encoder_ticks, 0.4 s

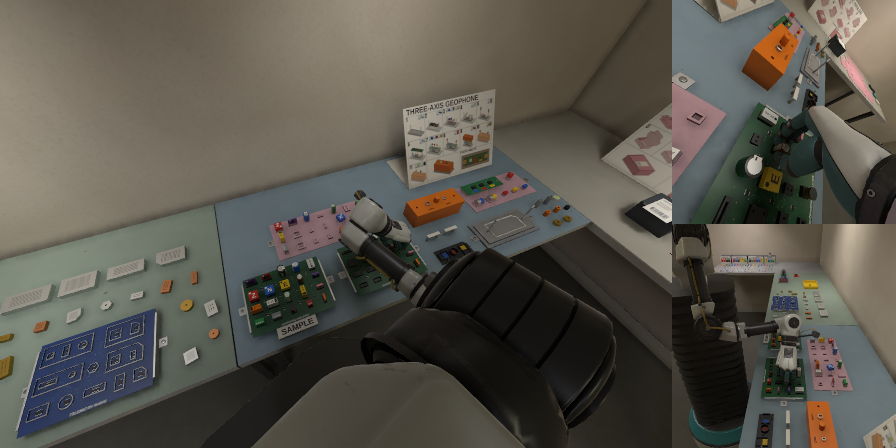R joints -5 28 93 -5 -105 110, 280 -495 37, -5 2 -100, -40 -92 0, 8, tips 15 34 124, 24 56 125, 5 58 125, -10 43 56, -22 42 51. Torso joints 444. Base. Head -41 52. Camera 47 -54 737, 47 -41 -78, -66 -75 0
1988,2367,3110,1989,852,3303,8,15,34,124,24,56,125,5,58,125,-10,43,56,-22,42,51,444,0,0,2048,1579,2634

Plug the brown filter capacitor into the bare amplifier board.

1989,2365,3106,1988,853,3302,18,14,29,124,24,59,125,5,62,125,-10,42,56,-21,41,51,444,0,0,2048,1579,2634
